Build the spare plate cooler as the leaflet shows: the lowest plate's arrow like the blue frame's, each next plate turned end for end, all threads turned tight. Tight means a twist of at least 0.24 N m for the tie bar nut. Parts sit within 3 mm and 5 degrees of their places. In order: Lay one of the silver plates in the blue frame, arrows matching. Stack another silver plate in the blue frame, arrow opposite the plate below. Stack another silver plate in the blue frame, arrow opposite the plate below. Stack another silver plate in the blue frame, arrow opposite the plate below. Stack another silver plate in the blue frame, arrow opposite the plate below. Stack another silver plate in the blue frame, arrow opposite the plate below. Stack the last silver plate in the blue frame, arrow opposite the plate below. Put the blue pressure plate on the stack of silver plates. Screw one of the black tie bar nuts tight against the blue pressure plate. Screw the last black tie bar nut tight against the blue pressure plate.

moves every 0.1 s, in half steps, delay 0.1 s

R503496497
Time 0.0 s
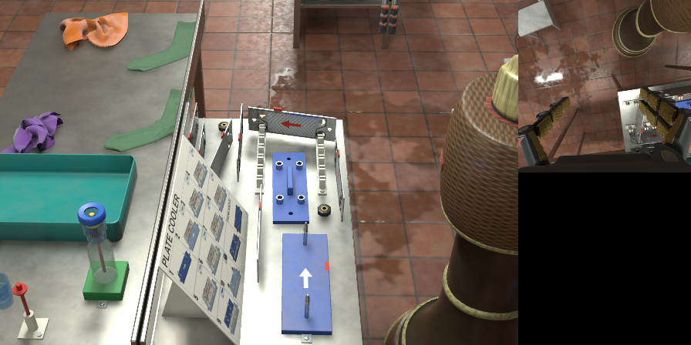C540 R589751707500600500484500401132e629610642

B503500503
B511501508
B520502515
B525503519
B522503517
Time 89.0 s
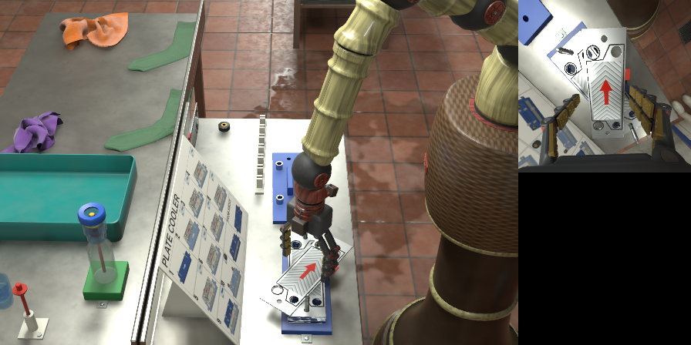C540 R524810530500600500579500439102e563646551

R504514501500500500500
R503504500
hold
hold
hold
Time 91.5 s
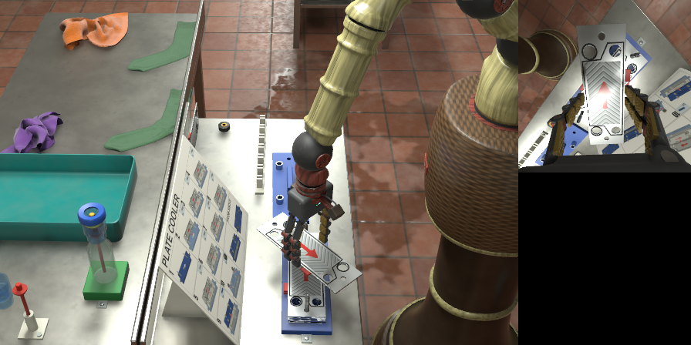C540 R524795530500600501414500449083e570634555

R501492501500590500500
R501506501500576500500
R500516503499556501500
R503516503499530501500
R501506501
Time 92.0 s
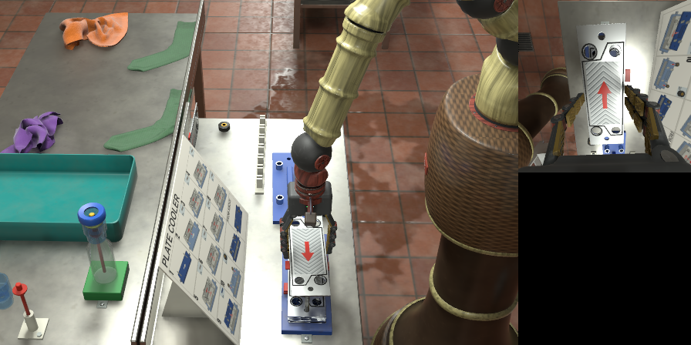C540 R523797530500600500400500504083e569636555

hold
hold
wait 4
R503496500
hold
hold
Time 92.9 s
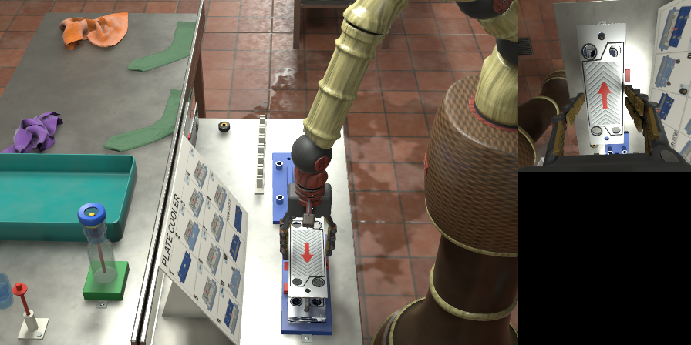C540 R523798530500600500400500504083e569636555

R503496503
hold
R503502503500502500500
R503514503
R503524503
R500526503
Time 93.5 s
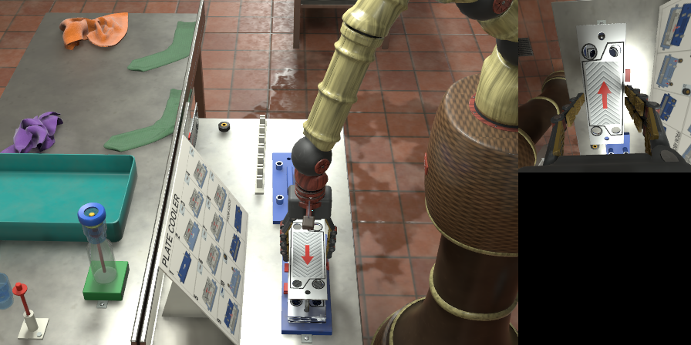C540 R524801530500600500400500505083e567639554

R500532503
R503544503
R503546503
R503538503
R503524503499500501513
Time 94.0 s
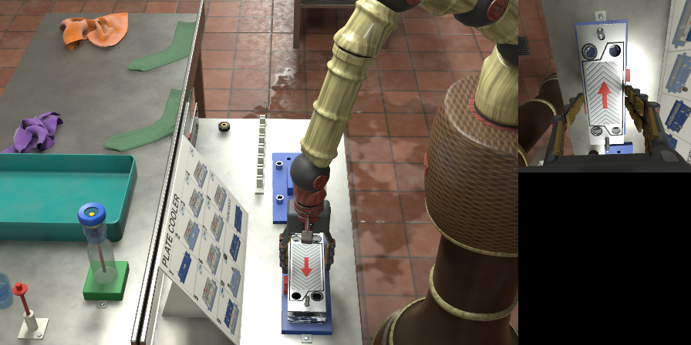C540 R523812530500600501400500505083e563647552

R504510501
hold
hold
R501498501
hold
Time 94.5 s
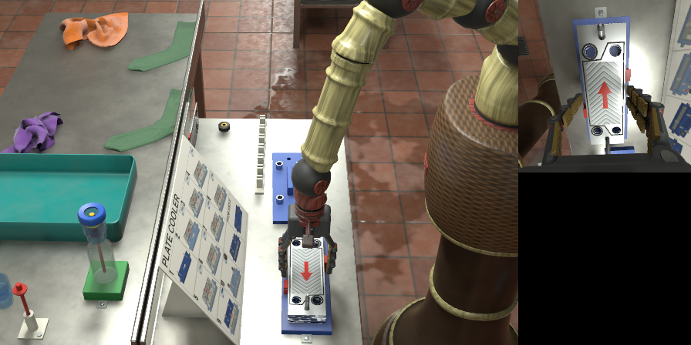C540 R524813530500600500400500505097e562648551

hold
hold
hold
R500468511500500500460
R495442526500500500460
R481426562500500500460
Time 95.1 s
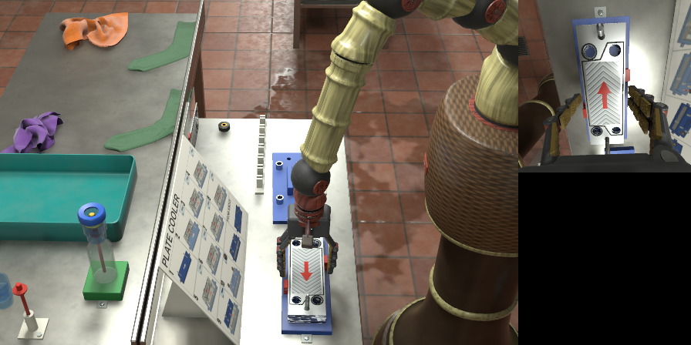C540 R523811531500600500400500505097e563644554

R473434599
R462450625
R459466633500500500460
R458478635503500500460
R456482633503500500460
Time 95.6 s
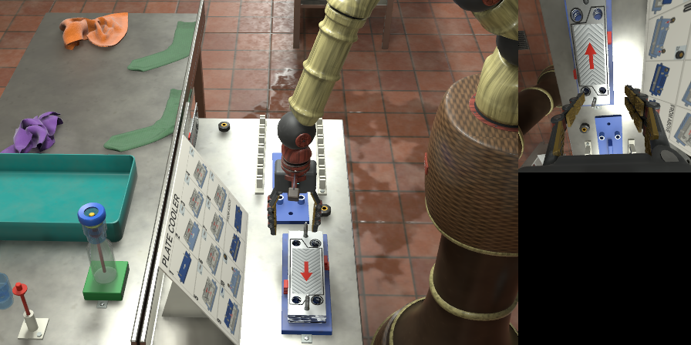C540 R515798558500600499400500505075e561635575

R452484632503500500460
R445484631501500501460
R435484629501500501462
R432486627
R426486624
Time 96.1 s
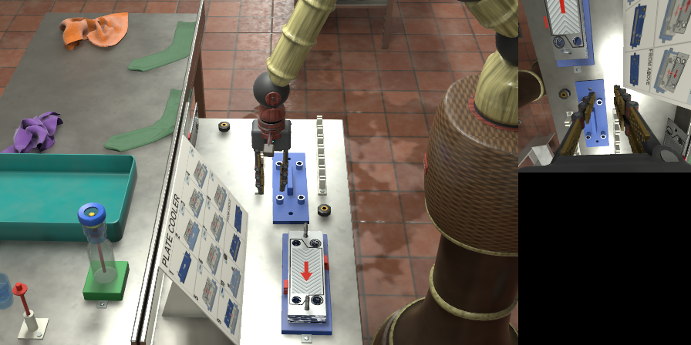C540 R501795590500600499400500505030e557637596

R423486621
R418486618
R415486615
R412486613
R409486610
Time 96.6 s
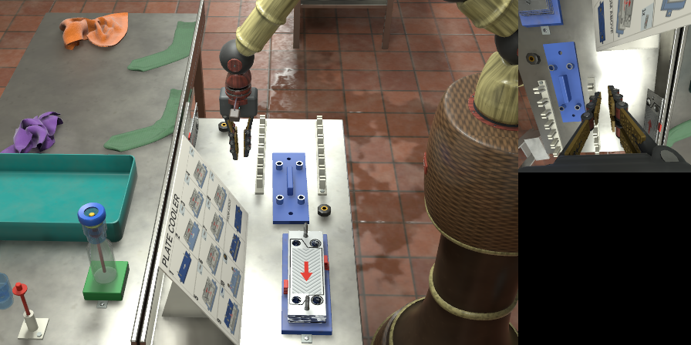C540 R480792620500600500400500505014e551646612

R409488610
R406490610
R409498607
R413508600
R436526577
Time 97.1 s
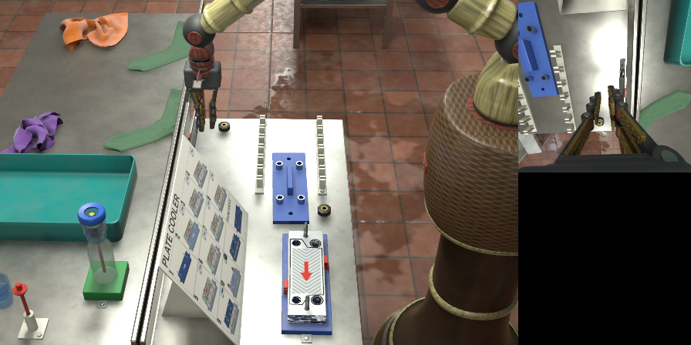C540 R457790647501600500400501505014e543668626

R459536550
R483528520
R496510504
hold
hold
